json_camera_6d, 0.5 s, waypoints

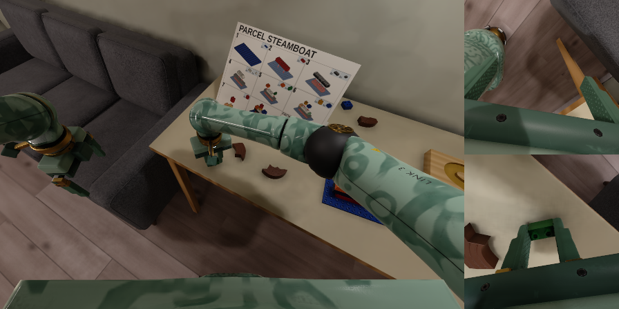R -60 20 660, 1 56 83, -94 29 -19, 30. L -374 46 531, -1 55 83, -1 -83 55, 110. Base. Head 0 56. Camera 579, 0 -56 -83
{"right": {"position": [-0.060, 0.020, 0.660], "rotation": [0.349, 0.776, -0.526, -0.937, 0.295, -0.187], "gripper": 0.030}, "left": {"position": [-0.374, 0.046, 0.531], "rotation": [-1.000, 0.007, -0.013, -0.013, -0.834, 0.552], "gripper": 0.110}, "base": [0.000, 0.000, 0.000], "head": [-0.001, 0.979]}

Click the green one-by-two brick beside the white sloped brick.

{"right": {"position": [-0.055, 0.006, 0.636], "rotation": [0.357, 0.773, -0.525, -0.934, 0.301, -0.192], "gripper": 0.000}, "left": {"position": [-0.374, 0.046, 0.531], "rotation": [-1.000, 0.007, -0.013, -0.013, -0.834, 0.552], "gripper": 0.110}, "base": [0.000, 0.000, 0.000], "head": [0.000, 0.979]}
